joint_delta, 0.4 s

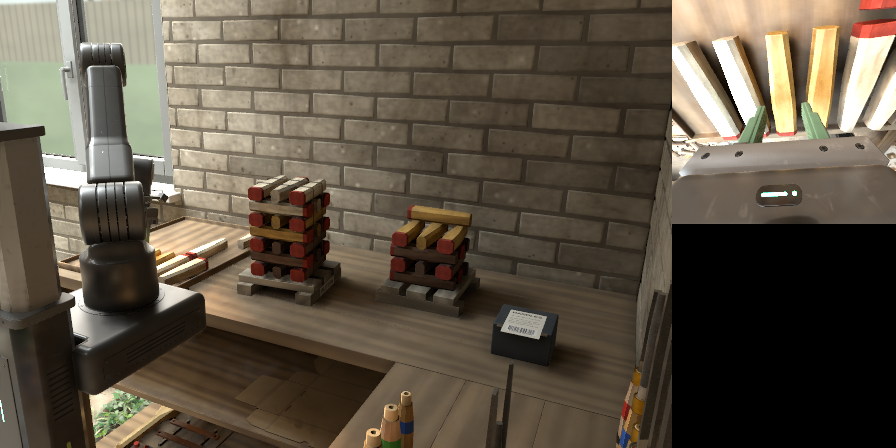R joints -48 58 76 10 54 40, 437 369 71, -20 0 -98, 2 -100 0, 47. Torso joints 517. Base. Camera -689 -893 625, 84 45 -29, 48 -88 1

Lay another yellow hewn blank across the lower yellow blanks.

R495537504507460495500 B500500500
